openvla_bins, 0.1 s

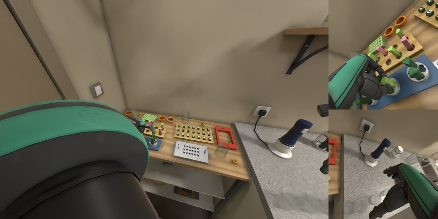R 493 146 334, 1 82 57, 78 -36 52, 96, tips 15 -12 123, 21 106 124, 4 106 125, -13 107 122, -28 104 102. L -144 158 707, -9 79 60, -18 58 -79, 9, tips 16 -29 124, 16 -60 126, 6 -44 66, -10 -41 59, -22 -41 54. Base. Head 51 34. Camera 612, -1 -82 -57

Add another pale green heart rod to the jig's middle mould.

128 128 128 128 128 128 255 128 128 128 128 128 128 128 128 128 128 128 128 128 128 128 128 128 128 128 128 128 27 128 129 127 128 127 128 128 128 128 128 128 128 128 128 128 128 128 128 128 128
